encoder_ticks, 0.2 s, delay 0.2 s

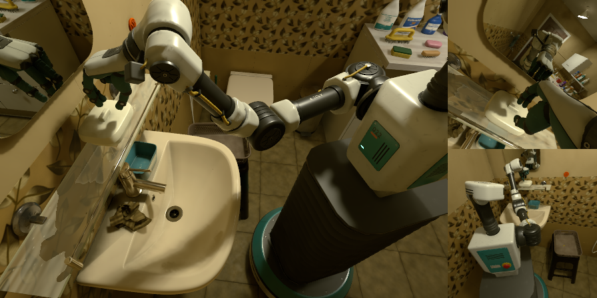R joints 85 -11 64 -28 -96 17, 690 -192 1229, 23 -11 -97, 90 -37 25, 23, tips 15 28 124, 23 66 125, 6 67 126, -10 41 59, -22 40 54. Torso joints 290. Base. Camera 569 258 1566, -19 -61 -77, -96 26 3
3010,1919,2776,1729,952,2239,23,15,28,124,23,66,125,6,67,126,-10,41,59,-22,40,54,290,0,0,2048

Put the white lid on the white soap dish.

2956,1886,2977,1672,867,2162,37,15,20,124,23,74,125,6,75,126,-10,41,65,-22,39,58,290,0,0,2048
